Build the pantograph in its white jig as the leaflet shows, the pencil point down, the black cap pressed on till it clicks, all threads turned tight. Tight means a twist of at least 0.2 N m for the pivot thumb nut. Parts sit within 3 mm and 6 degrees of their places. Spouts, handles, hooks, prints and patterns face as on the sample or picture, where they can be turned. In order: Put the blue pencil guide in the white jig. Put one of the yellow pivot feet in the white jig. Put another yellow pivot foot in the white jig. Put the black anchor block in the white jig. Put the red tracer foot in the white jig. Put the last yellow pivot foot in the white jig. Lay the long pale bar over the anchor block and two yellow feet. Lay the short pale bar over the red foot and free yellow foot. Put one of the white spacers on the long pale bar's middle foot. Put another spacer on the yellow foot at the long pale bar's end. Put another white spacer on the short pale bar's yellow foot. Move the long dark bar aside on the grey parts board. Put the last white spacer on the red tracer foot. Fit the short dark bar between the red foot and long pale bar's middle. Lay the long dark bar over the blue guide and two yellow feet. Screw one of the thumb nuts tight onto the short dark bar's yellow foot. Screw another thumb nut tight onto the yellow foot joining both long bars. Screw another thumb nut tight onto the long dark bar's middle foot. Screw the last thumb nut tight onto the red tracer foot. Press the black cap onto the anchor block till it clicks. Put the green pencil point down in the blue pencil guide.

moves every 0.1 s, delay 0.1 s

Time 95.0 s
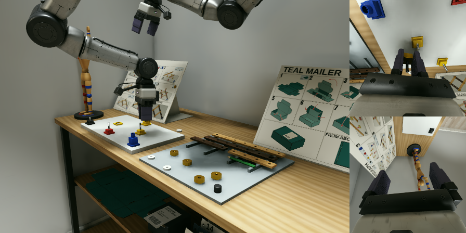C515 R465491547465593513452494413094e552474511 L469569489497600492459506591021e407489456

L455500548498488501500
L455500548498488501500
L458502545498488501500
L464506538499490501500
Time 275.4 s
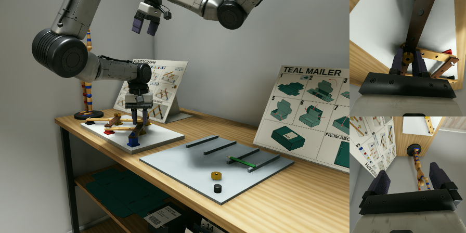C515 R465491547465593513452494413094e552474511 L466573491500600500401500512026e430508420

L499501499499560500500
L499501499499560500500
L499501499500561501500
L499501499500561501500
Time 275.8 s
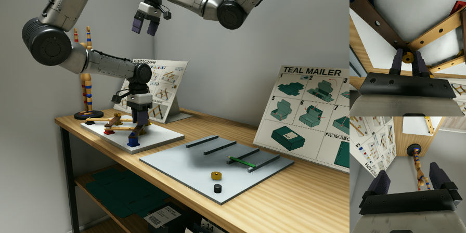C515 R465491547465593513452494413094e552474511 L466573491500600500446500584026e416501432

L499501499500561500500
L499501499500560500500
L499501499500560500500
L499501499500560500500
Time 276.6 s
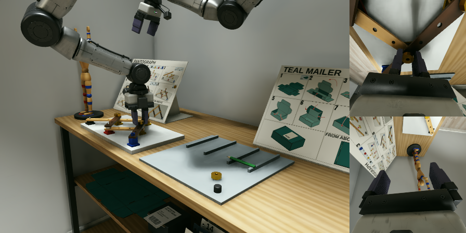C515 R465491547465593513452494413094e552474511 L466574491500600501594500534026e405488452

L499501499499560500500
L499501499499560500500
L500501500500559500500
L500501499500554500500
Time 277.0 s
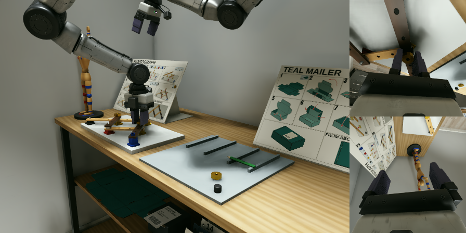C515 R465491547465593513452494413094e552474511 L466574491501600500586499448026e404483461

L500501499500547501510e502489521
L500501499500529500500
hold
hold
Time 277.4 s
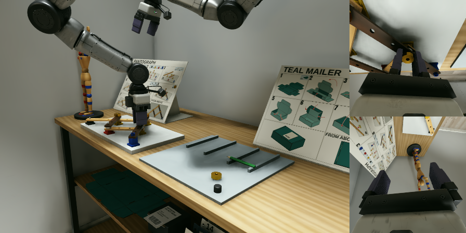C515 R465491547465593513452494413094e552474511 L466574491501600500545500411026e404479469

hold
hold
L500500501500497500500
L500500501500485500500
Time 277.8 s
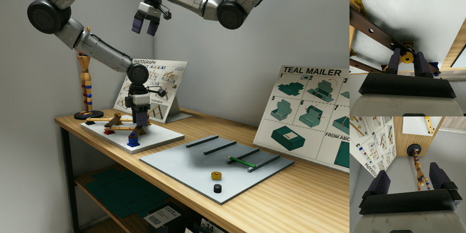C515 R465491547465593513452494413094e552474511 L466574490501600500546500411036e404479469

L500500500500471500500
L500500499500456500500
L500500500500446501500
L500500500500442500500
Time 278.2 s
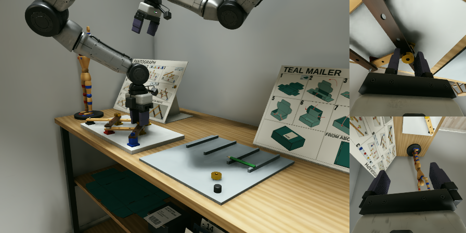C515 R465491547465593513452494413094e552474511 L466574490501600500583500444036e404481465

L500500500500441500500
L500500500500440500500
L500500500500440500500
L500500500500441500500
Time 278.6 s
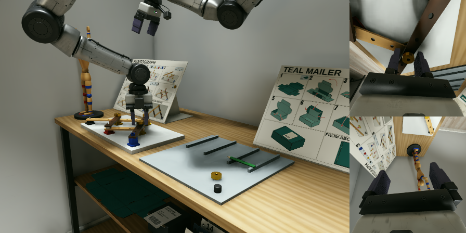C515 R465491547465593513452494413094e552474511 L466574491500600500596500529036e405486456

L500500500500441500500
L500500500500441501500
L501500500500441501500
L500500500500441500500
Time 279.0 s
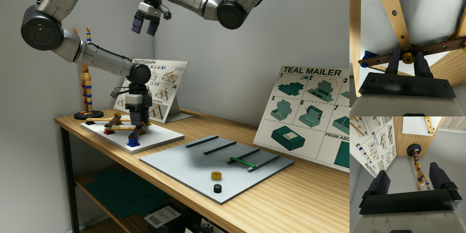C515 R465491547465593513452494413094e552474511 L466574491500600500538500592036e407491448

L500500500500441500500
L500500500500441500500
L501500500500441500500
L500500500500441500500
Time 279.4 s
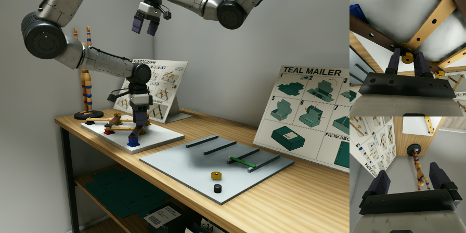C515 R465491547465593513452494413094e552474511 L466574491500600499453501588036e412496438

L500500500500440501500
L500500499500441501500
L501500500501441500500
L500500500501441500500
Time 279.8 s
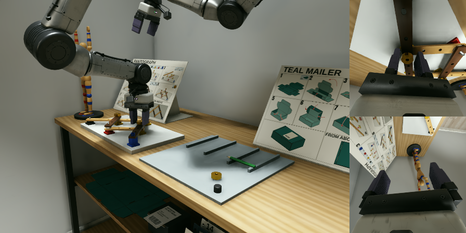C515 R465491547465593513452494413094e552474511 L466574491500600499402500519036e420503428

L500500500500441500500
L500500500500441500500
L501500500500441501500
L501500500500441501500
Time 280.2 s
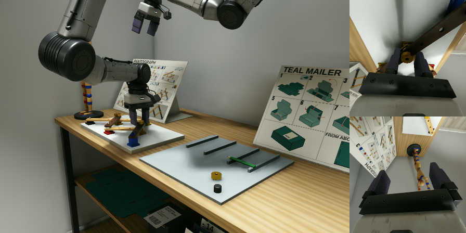C515 R465491547465593513452494413094e552474511 L466574491500600500423500436036e435510417

L501500500500441500500
L500500500500441500500e551509488
L500500500500443501500
L500500501500451501500
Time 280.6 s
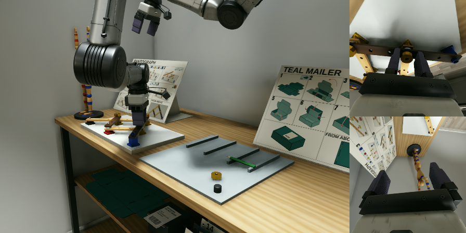C515 R465491547465593513452494413094e552474511 L466574490501600499501499400036e457515410

L501500500500462501465
L500500500500479501500
hold
hold
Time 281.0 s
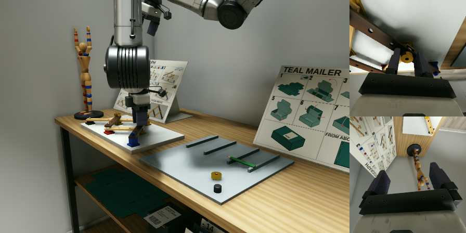C515 R465491547465593513452494413094e552474511 L466574490500600499546499411033e474516410

hold
hold
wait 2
L500500501501515500500e482500499
L500500501501531500500
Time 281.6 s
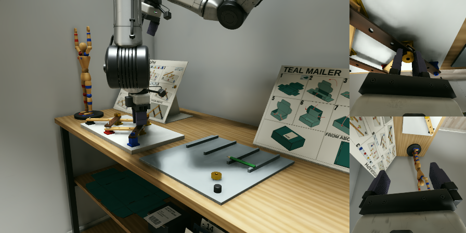C515 R465491547465593513452494413094e552474511 L466574490500600499545500411026e474516410

L500500500500545500500
L500500500499554499500
L500500500499558499500e444491512
L500500499500559500500
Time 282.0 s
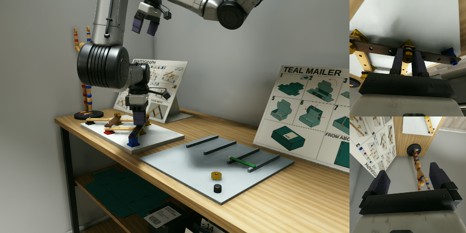C515 R465491547465593513452494413094e552474511 L466574491499600500485500401024e456515410

L501500499500559500500
L501500499499559500500
L500501499499559500500
L500501499499559500500
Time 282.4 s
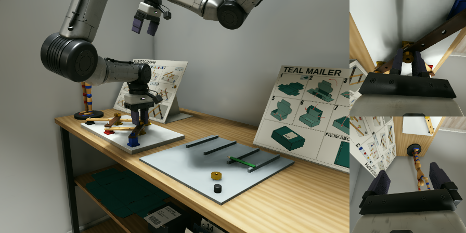C515 R465491547465593513452494413094e552474511 L466574491500600501414500449024e435510417

L500500499499559500500
L500500498499559500500
L499500498499559500500
L499501499499560501500
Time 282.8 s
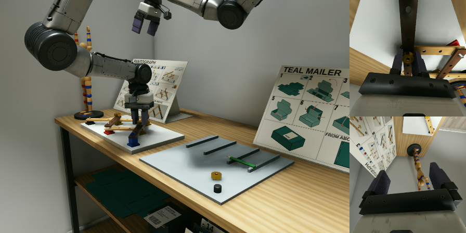C515 R465491547465593513452494413094e552474511 L466574491500600500406500534024e420503428

L499501499500559501500
L499501499500559500500
L499501499500559500500
L499501500500559501500
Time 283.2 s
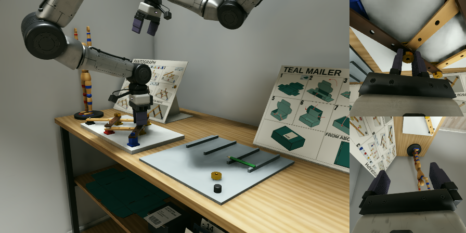C515 R465491547465593513452494413094e552474511 L466574491501600500467500594024e411496439

L499501500500559501500
L499501500500560501500
L499501500500560501500
L499501500500559501500
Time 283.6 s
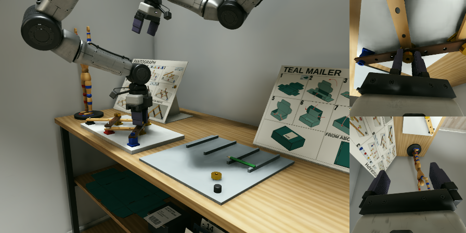C515 R465491547465593513452494413094e552474511 L466574490501600500552499585024e406490449

L499501500500559501500
L499501500500560501500
L499501500500560501500
L500501501500559500500
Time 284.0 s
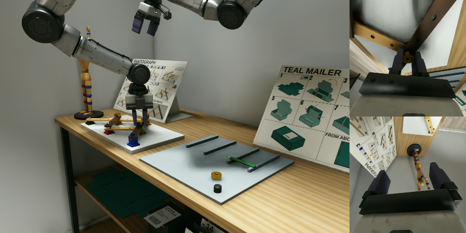C515 R465491547465593513452494413094e552474511 L466574490500600500599500514024e404485458

L500501501499559501500
L500501501500558501500
L500501500500550500500
L500501500500539500511
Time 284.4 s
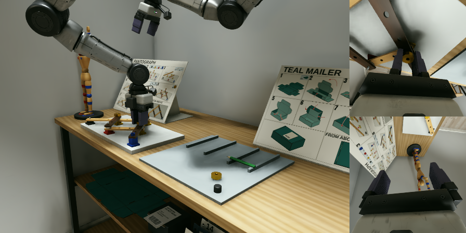C515 R465491547465593513452494413094e552474511 L466574490500600500574500433024e404480466

L501501500500522501500
Le502498508
hold
L502499503500497500500
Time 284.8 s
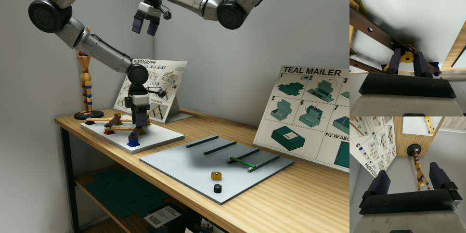C515 R465491547465593513452494413094e552474511 L466574490500600500545500411035e404478471

L501499501500484500500
L501500500500469500500
L501500500500455500500
L500500500500445500500
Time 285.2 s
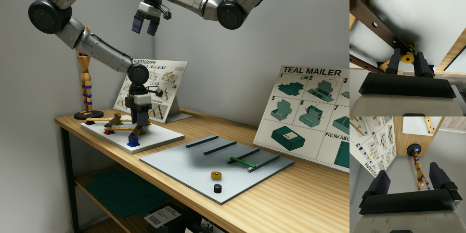C515 R465491547465593513452494413094e552474511 L466574490500600500565500424035e404479469

L499500500500441500500
L500500500501441500500
L500500500501441500500
L501500500500441500500
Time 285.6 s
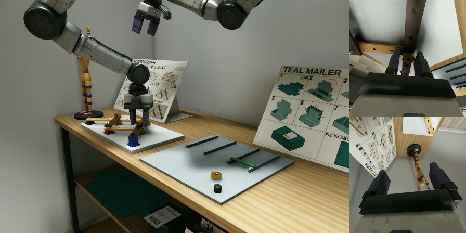C515 R465491547465593513452494413094e552474511 L466574490500600500600500498035e404484461

L500500500500441500500
L500500500500440500500
L500500500500440500500
L501500500500440500500
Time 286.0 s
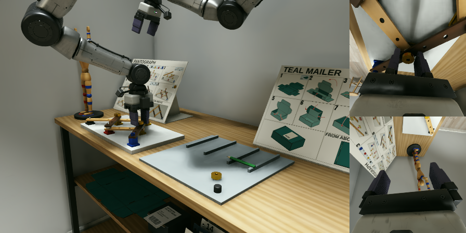C515 R465491547465593513452494413094e552474511 L466574491500600500565500576035e405489452

L501500500500441500500
L500500500500441501500
L500500500500440501500
L500500500500440500500
